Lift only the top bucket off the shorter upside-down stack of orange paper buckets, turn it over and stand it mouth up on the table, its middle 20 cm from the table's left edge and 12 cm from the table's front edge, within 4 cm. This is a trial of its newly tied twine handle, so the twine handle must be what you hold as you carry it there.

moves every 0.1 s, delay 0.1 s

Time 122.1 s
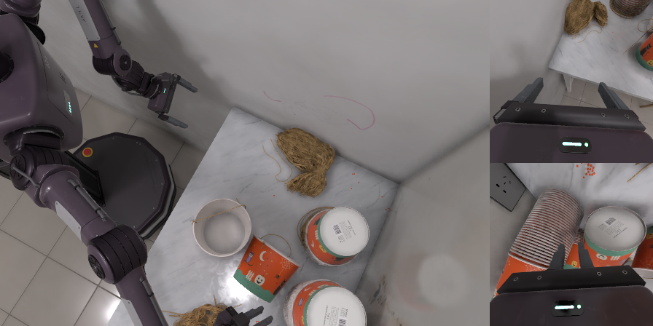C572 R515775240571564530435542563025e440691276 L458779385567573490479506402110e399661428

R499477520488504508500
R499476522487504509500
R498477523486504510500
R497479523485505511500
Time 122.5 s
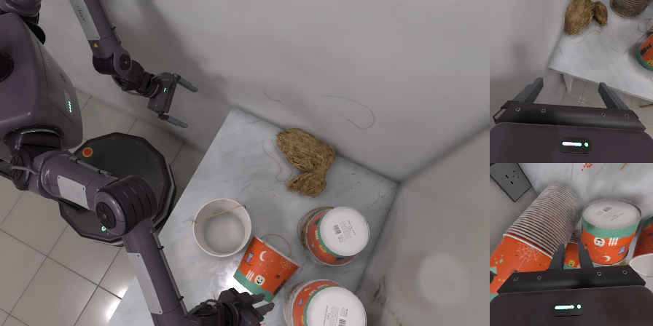C572 R515765249563577512433545559025e445677301 L458779386567573490479506402110e399661428

R498481523486505511500
R498483522486504511500
R498486522486504511500
R498489522487504512500
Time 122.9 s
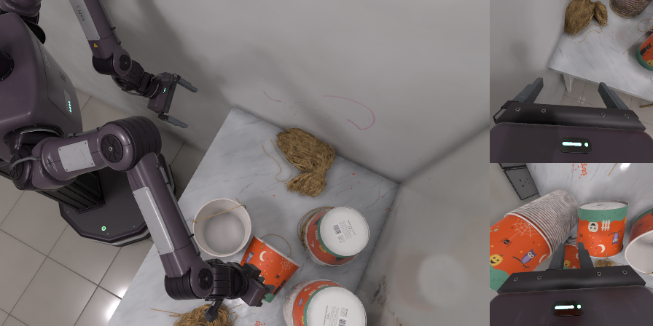C572 R515759258551586492430546554025e445674327 L458779386567573490479506402110e399661428

R498490522487504512500
R499492521486504512500
R499495521487504512500
R499498521487504512500
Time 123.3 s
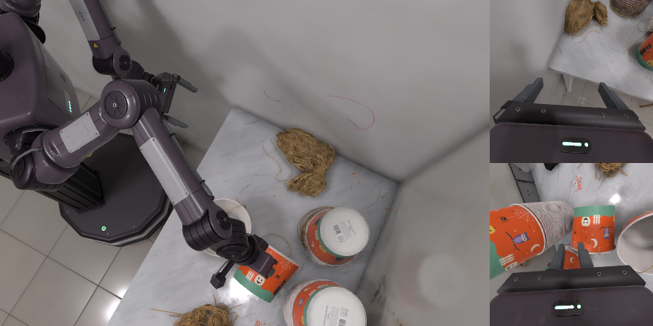C572 R514755267533590471425544549025e442679345 L458779386567573490479506402110e399661427

R498499521487504513500
R498501521488504513500
R499504521488504513500
R499507520488504513500
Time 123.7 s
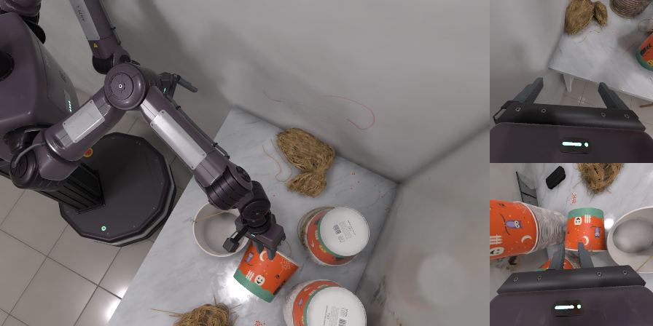C572 R514756278511586450419537546025e441686354 L458779386567573490479506402110e399661427

R499508520488504513500
R499510520488505513500
R499513520489505513500
R499516519489505514500
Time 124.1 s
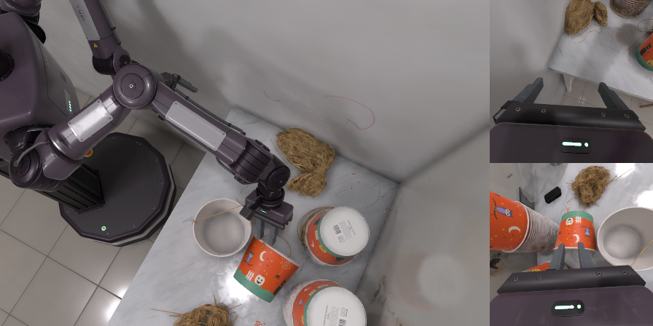C572 R514760286493577437416529546025e444693355 L458779386567573490479506402110e399661427

R500519519490504513500
R501528521493503509500
R502537521496502504500
R501543514
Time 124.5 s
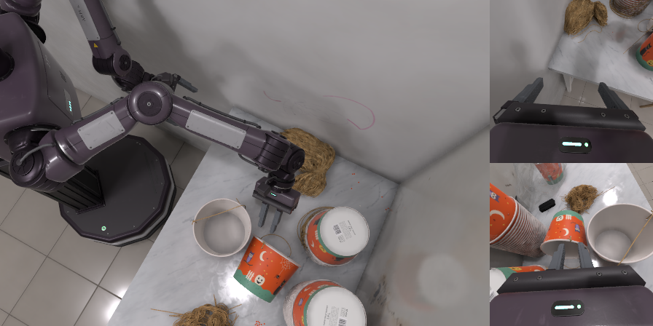C572 R515772295477566428414521547025e449703350 L458779385567573490479506402110e399661427

R499545505e506526494
R498542501e505525493
R498534500e505523491
R499525500e504519491
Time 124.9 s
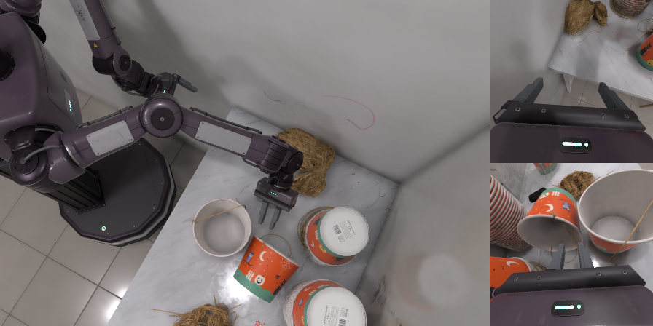C572 R516793297476565428415521547025e452713348 L458779385567573490479506402110e399661427

R499518501
R498509501
hold
hold
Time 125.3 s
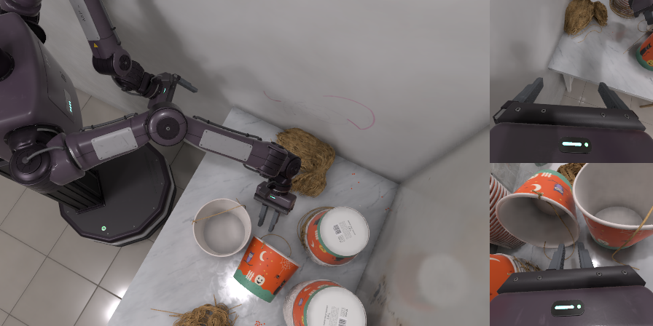C572 R516798297477565428415521547025e452717347 L458779385567573490479506402110e399661427

hold
R498505498500500500497
R497511495500500500495
R496515492
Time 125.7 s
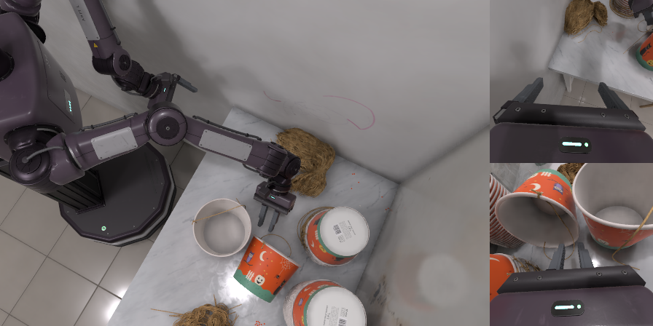C572 R516800296477565428415521547025e452719346 L458779386567573490479506402110e399661427

R496517492
R495517492
R495515493
R496512493
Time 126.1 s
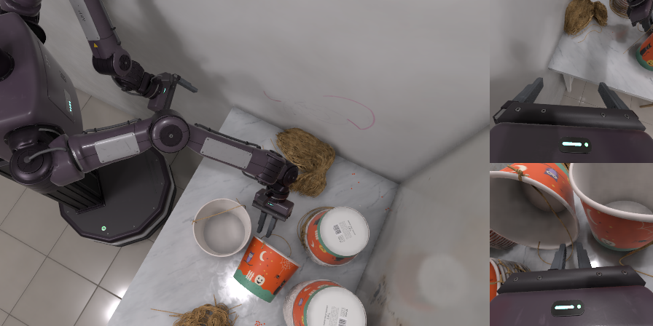C572 R514808292476565428415521547020e453724343 L458779385567573490479506402110e399661427

R496509494
R497506496
R498504498500500500497
R498501499
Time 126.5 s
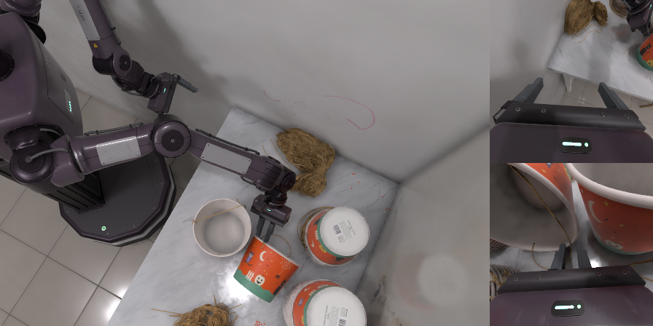C572 R514812290476565428415521547020e453726341 L458779385567573490479506402110e399661427

R498499500500500500497
R498498501500499500483
hold
hold
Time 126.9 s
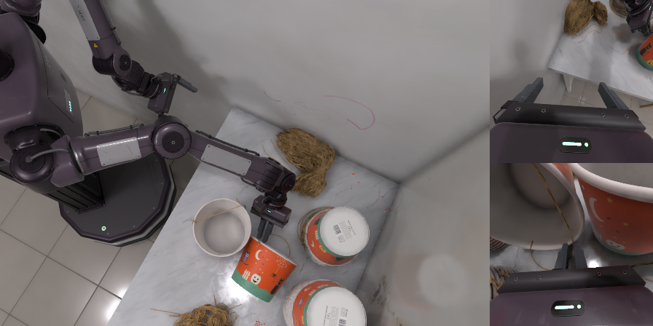C572 R514812290477565428414521547000e453726342 L458779386567573490479506402110e399661427

hold
hold
hold
R498499500
hold
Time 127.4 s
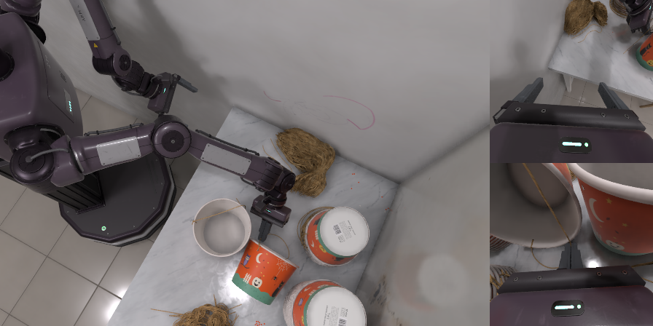C572 R514812290477565428414521547000e453726342 L458779385567573490479506402110e399661427

R498499499
hold
hold
hold
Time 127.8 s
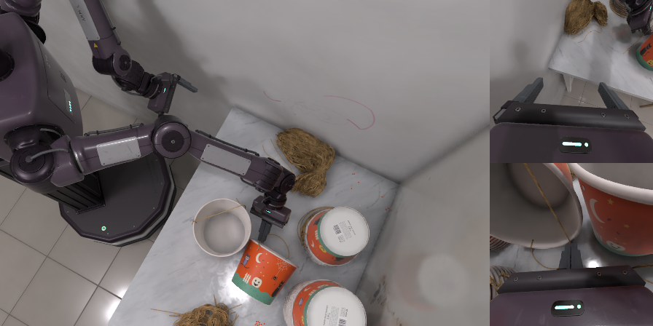C572 R514813289477565428414521547000e453726342 L458779385567573490479506402110e399661427

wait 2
Re500500500
hold
Re500499500
hold
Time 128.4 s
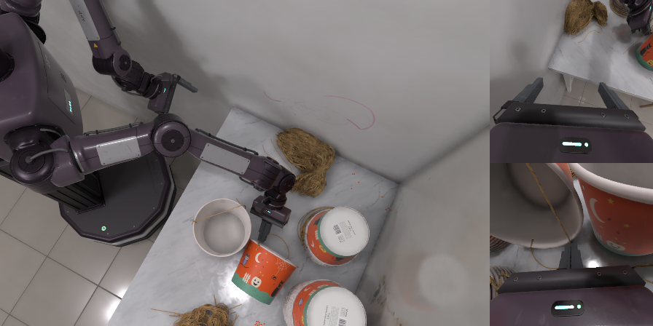C572 R514813289477565428414521547000e453725343 L458779386567573490479506402110e399661427

R500494503
R503489505500501499500
R505483505
R506477503499501498500
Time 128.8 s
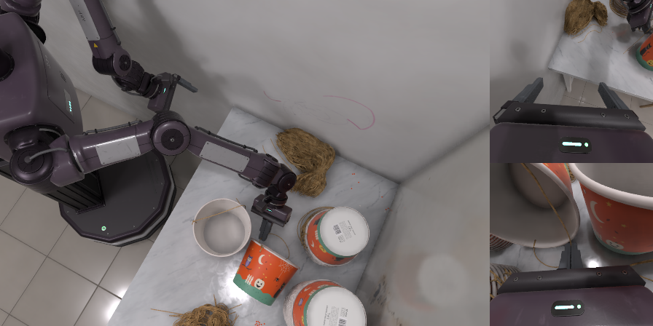C572 R515810291477566428415521547000e453722343 L458779385567573490479506402110e399661427

R508471501499499497500
R508467497499496497500
R510466494499493497500
R511467493499492496500
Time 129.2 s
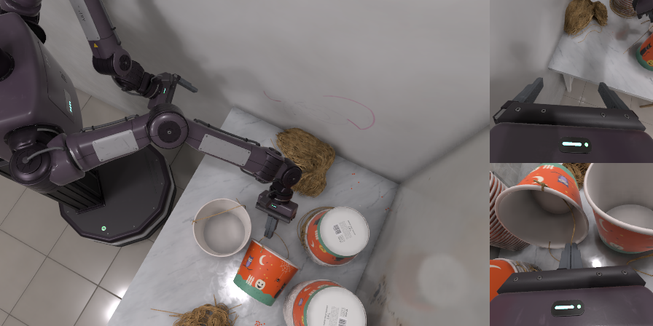C572 R520795290484566426413526542000e452714348 L458779386567573490479506402110e399661427

R512468491500489495500e493480511
R512469489500487495500e493477510
R511472489501489495500e495484506
R511477489501491496500e498490501
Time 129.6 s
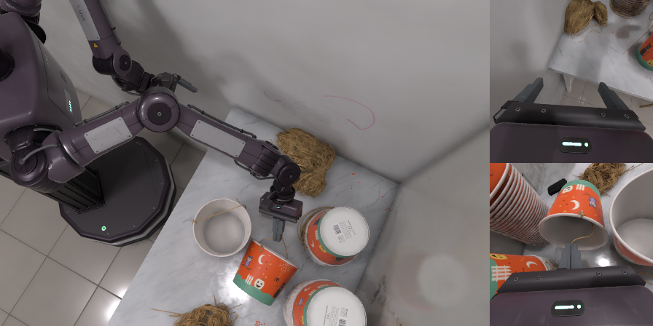C572 R525784286499567425410532529000e448704353 L458779386567573490479506402110e399661427

R510483490501493497500e500492497
R508487491502495497500e501493495
R507488490502496497500e501495495
R507487490502495497500
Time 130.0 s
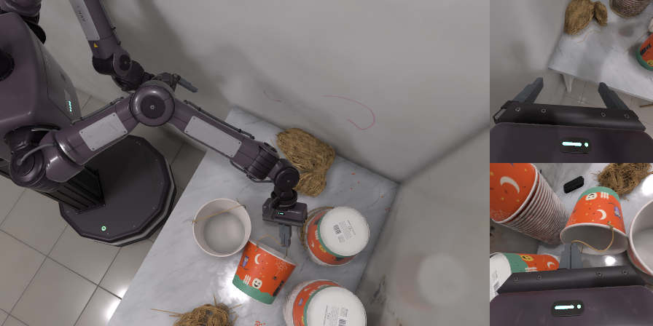C572 R530777281510568428409535521000e448700351 L458779385567573490479506402110e399661427

R504486491503495497500
R502486491503495497500
R499486491502495497500
R496486491502496496500
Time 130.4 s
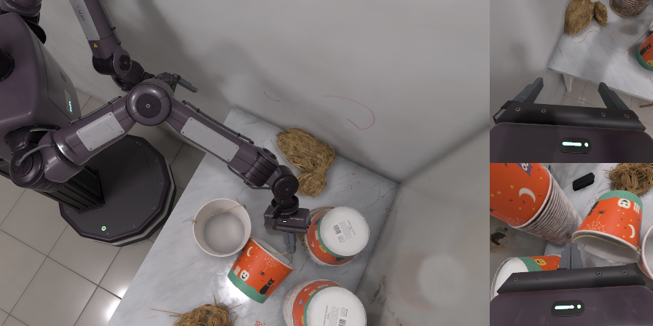C572 R532771276518571432409538515000e447695351 L458779385567573490479506402110e399661427

R495485491502497496500
R495485491502497497500
R495485493502496497500
R495484495502495497500
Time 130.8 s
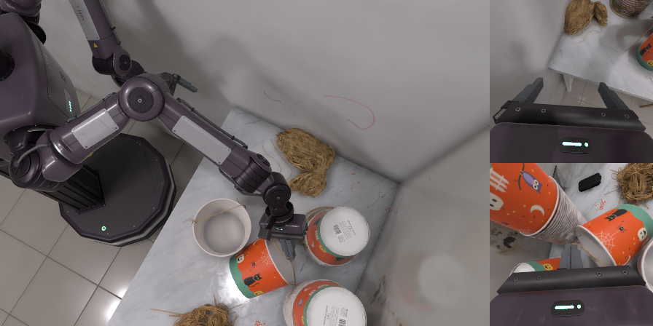C572 R531765272526572435410543512000e445689351 L458779385567573490479506402110e399661428

R494483498502494497500
R493483499502494498500
R493483501502494498500
R493483502501494498500
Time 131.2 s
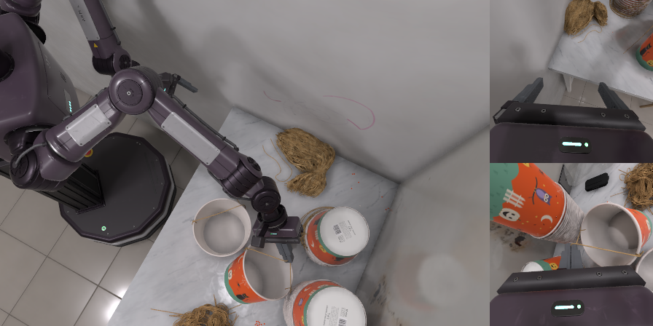C572 R528757271535573441412546504000e441683352 L458779385567573490479506402110e399661427

R493483503501493499500
R494483502502492499500
R496482502502491499500
R497482503501490499500
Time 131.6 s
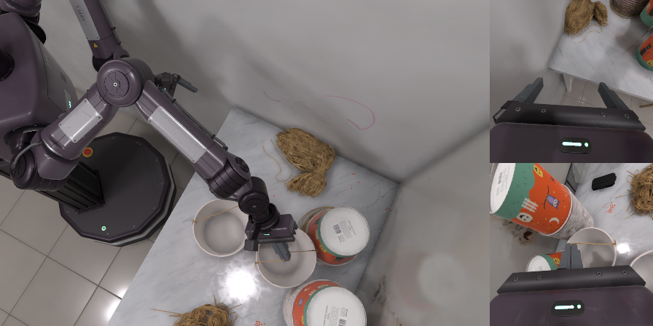C572 R526751272542573447412548496000e437678353 L458779386567573490479506402110e399661428

R497483503501489500500
R498483503501489500500
R499485503501490500500
R499488503501491500500
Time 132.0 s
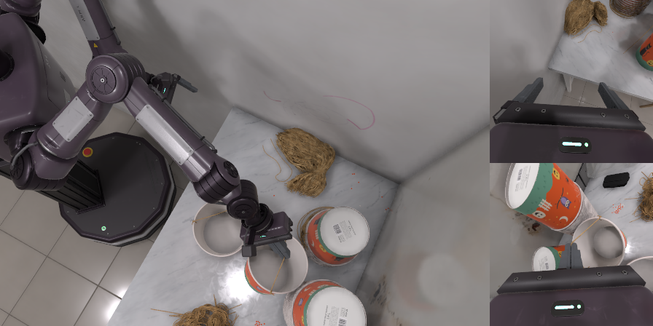C572 R526743273551574457414548481000e434673352 L458779385567573490479506402110e399661428

R499492502
hold
hold
hold
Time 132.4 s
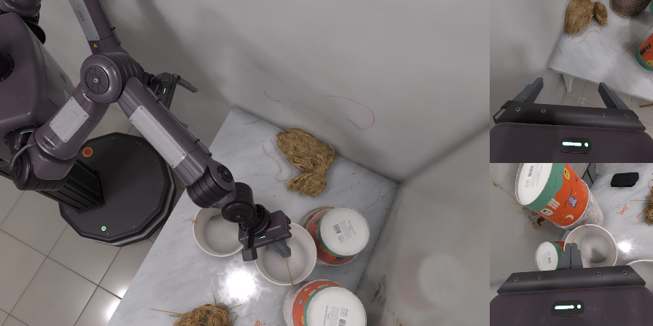C572 R526742273553574459415548477000e434672351 L458779385567573490479506402110e399661428

hold
hold
hold
hold
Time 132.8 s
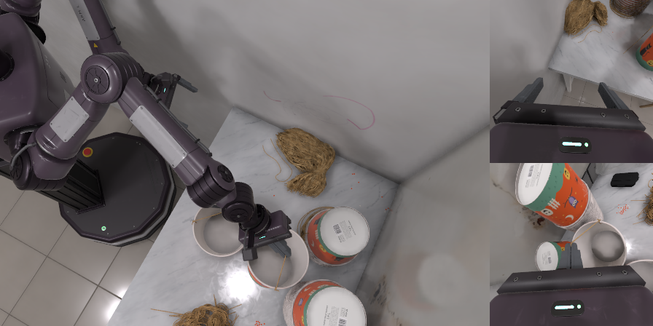C572 R526742273553574459415548477000e434672351 L458779385567573490479506402110e399661428

hold
R499499501500499500500
hold
hold
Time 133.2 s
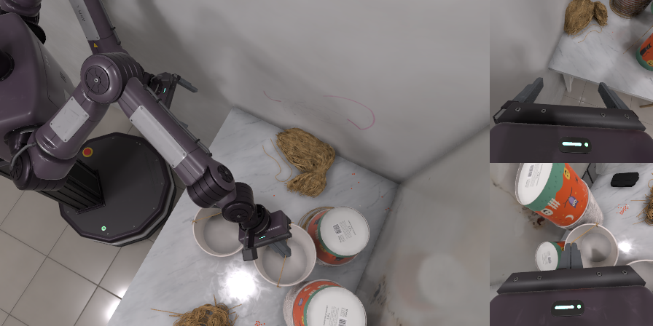C572 R526742273553574460416548477000e434672351 L458779385567573490479506402110e399661428

hold
hold
hold
hold
